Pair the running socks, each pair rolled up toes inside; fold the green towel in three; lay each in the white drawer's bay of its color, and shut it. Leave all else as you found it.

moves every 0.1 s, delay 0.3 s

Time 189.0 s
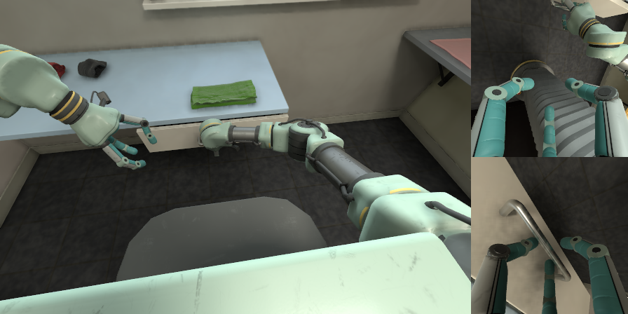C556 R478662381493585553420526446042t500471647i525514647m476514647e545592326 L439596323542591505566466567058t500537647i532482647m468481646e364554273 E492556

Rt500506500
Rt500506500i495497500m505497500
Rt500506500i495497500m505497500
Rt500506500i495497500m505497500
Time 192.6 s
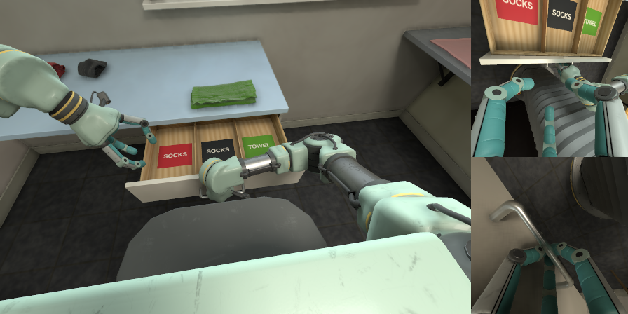C556 R486663318498598517421509440000t500493646i506503645m496502644e556599322 L439596322542591505566466567058t500537647i532482647m468481646e363554272 E492556

hold
hold
hold
hold
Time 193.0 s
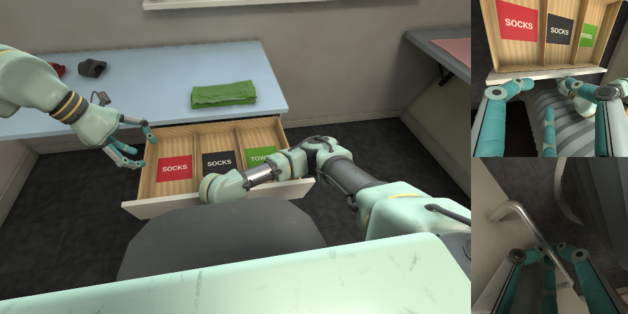C556 R488664303499600508421504439000t500493646i506502645m496502644e555601321 L439596323542591505566466567058t500537647i532482647m468481646e364554273 E492556

L501498498
Rt500525483i472485475m527485476
Rt500515489i481490484m517490485
Rt500495497i501502496m497502497
Rt500483500i517510501m482511502
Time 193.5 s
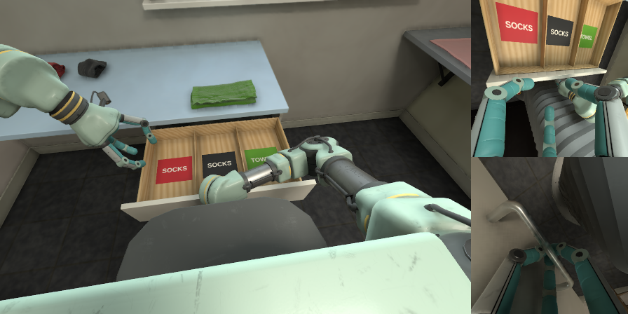C556 R489664302499600507421504439000t500493646i506502645m496502644e555601320 L439596322542591505566466567058t500537647i532482647m468481646e364554272 E492556

Rt500483501i519512502m480512503
Rt500481503i520513503m482511504
Rt500491501i509506501m491505501
Rt500496500i502502500
R501497500t500499500i499500500
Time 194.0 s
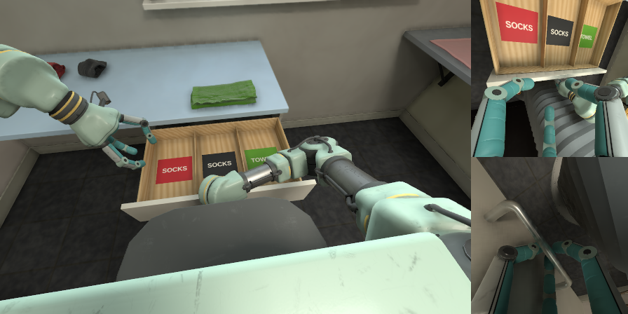C556 R488663302499600507421503439022t500480646i517509645m484509645e555601321 L439595322542591505566466567058t500537647i532482647m468481646e364554272 E492556

R501488498
R501477497t500499500i501500500m499501500
R501468495
R501463495i501500500
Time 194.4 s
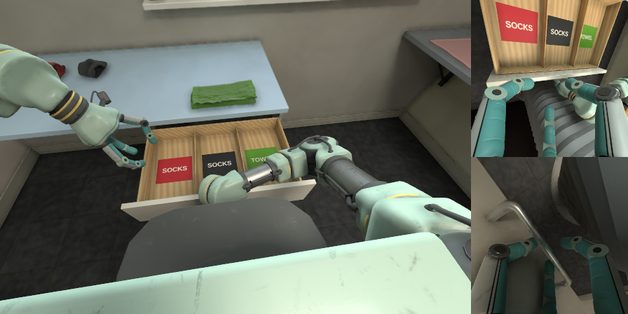C556 R488663302499600507421503439042t500471647i525515646m475514646e555600321 L439596323542591505566466567058t500537647i532482647m468481646e364554273 E492556

R501456496
R502450497e489459521
R502445498e489454521
R501445498e488453519
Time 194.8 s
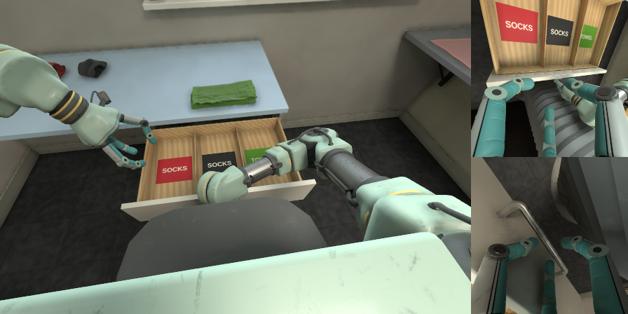C556 R488656301499600507421503439043t500470647i526515646m475515646e553595325 L439595323542591505566466567058t500537647i532482647m468481646e364554273 E492556

R501458499
hold
hold
hold
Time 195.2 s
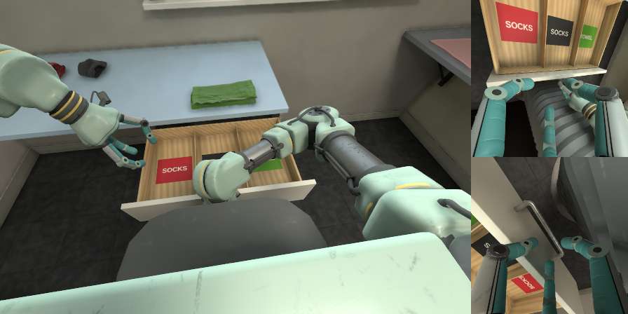C556 R489640300499600507421503439044t500470647i526515646m475515646e550582331 L439596323542591505566466567058t500537647i532482647m468481646e364554273 E492556

hold
hold
B502496500
R501499499 B508486500
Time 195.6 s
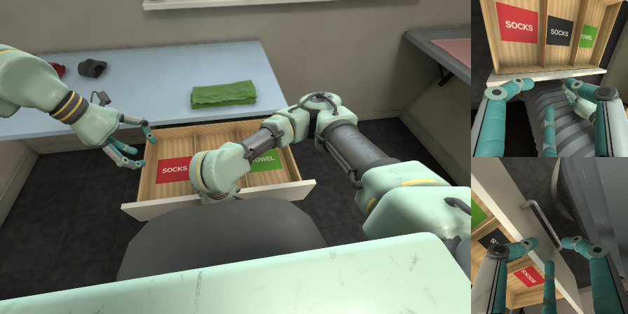C556 R489634300499600507421503439044t500470647i526515646m475515646e548576333 L439596323542591505566466567058t500537647i532482647m468481646e364554273 E492556

B517472499
B524460499
B528453498
B528453498
B525460498
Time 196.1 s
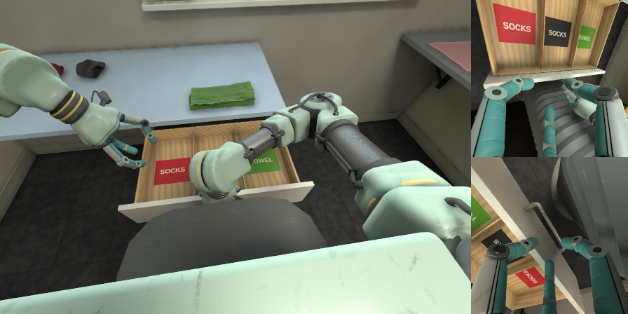C556 R490634301500600508421504439044t500470647i526515646m475515646e551576335 L440595324543590505565465567058t500537647i532482647m468481646e366555275 E492556

B517472499
hold
hold
hold
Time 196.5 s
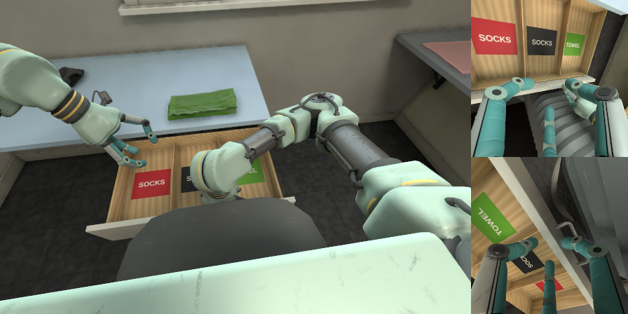C556 R488635300498600506421503439044t500470647i526515646m475515646e547576332 L438595322541591504566467567058t500537647i532482647m468481646e362554271 E492556

hold
hold
hold
hold
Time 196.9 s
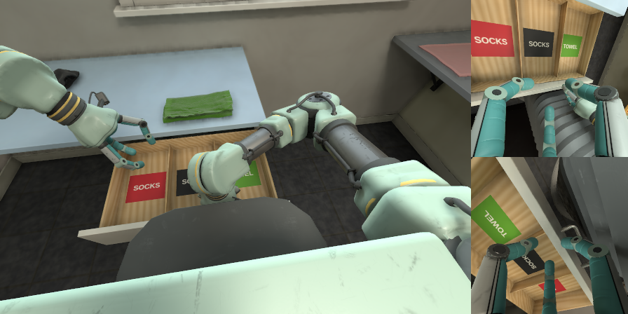C556 R488634300499600507421504439044t500470647i526515646m475515646e548576333 L438595322542591505566466567058t500537647i532482647m468481646e363554272 E492556

hold
hold
hold
hold
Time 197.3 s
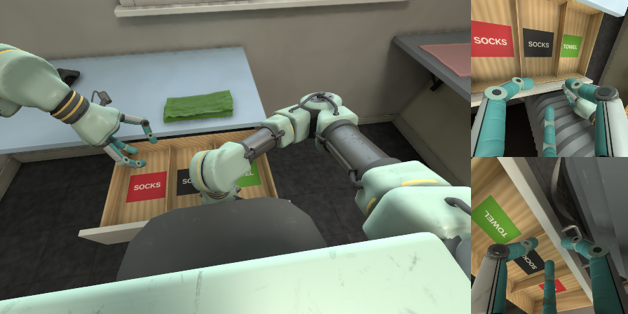C556 R489634300499600507421503439044t500470647i526515646m475515646e548576333 L439596323542591505566466567058t500537647i532482647m468481646e363554273 E492556

hold
hold
hold
R500493505 L502501510503500503500
